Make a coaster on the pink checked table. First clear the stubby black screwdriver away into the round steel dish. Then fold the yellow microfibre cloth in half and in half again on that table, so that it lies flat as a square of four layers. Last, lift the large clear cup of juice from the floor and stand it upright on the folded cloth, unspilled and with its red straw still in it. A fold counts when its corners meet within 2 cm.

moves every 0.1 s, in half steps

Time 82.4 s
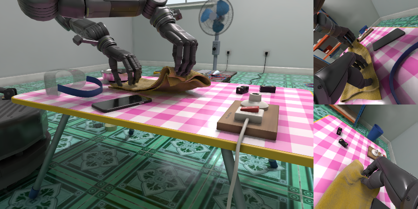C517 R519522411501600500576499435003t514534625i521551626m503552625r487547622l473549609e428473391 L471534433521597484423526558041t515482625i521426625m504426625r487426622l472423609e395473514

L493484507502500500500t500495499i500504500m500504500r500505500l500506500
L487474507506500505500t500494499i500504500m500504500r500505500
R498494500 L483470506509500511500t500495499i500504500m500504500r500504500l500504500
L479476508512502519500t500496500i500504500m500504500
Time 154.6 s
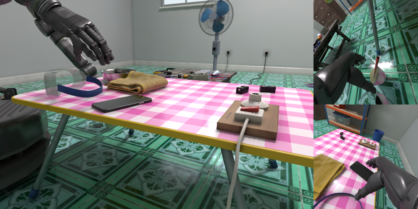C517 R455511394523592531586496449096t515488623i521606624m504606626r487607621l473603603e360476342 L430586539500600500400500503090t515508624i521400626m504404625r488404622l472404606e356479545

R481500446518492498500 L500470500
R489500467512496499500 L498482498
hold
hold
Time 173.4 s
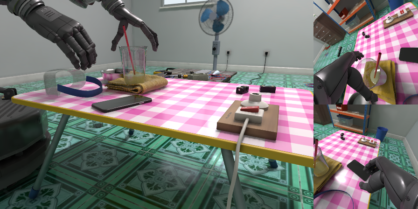C517 R452511386522588541588500452036t515521625i521573626m503572626r488573621l472574609e354467334 L479507438500600500400500504096t515523617i521384617m504383619r488382615l472388597e414450507

hold
hold
hold
L498492500
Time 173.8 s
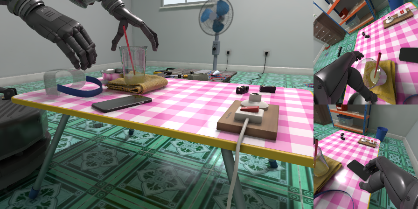C517 R452511386522588541588500452036t515521625i521573626m503572626r488573621l472574609e354467334 L479507438500600500400500504096t515523617i521384617m504383619r488382615l472388597e414450507

L498480500
L498464500
L500448502
L500434502e513468507
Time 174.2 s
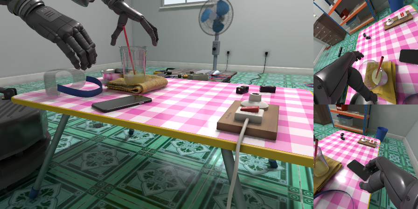C517 R452511386522588541588500452036t515521625i521573626m503572626r488573621l472574609e354467334 L479501437500600500400500504096t515523617i521384617m504383619r488382615l472388597e415448508

L498416502e523442512
L493400505e524430519
L482396514e519430528
L467410527e510442543
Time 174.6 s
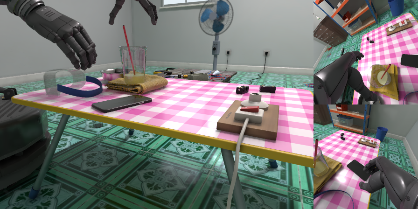C517 R452511386522588541588500452036t515521625i521573626m503572626r488573621l472574609e354467334 L478484439500600500400500504096t515523617i521384617m504383619r488382615l472388597e419436512

L447432545e500452562
L432456560e488470575
L425472563e480486576
L432482556
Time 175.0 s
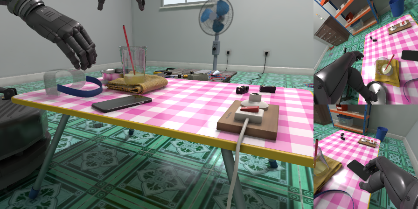C517 R452511386522588541588500452036t515521625i521573626m503572626r488573621l472574609e354467334 L466473449500600500400500504096t515523617i521384617m504383619r488382615l472388597e417429526

L447490543
L467494529
hold
L493498505
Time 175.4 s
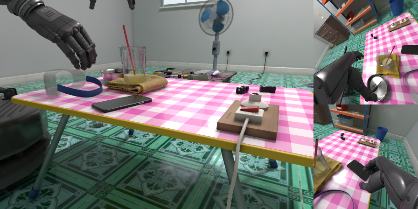C517 R452511386522588541588500452036t515521625i521573626m503572626r488573621l472574609e354467334 L459472455500600500400500504096t515523617i521384617m504383619r488382615l472388597e414429533

hold
hold
hold
hold
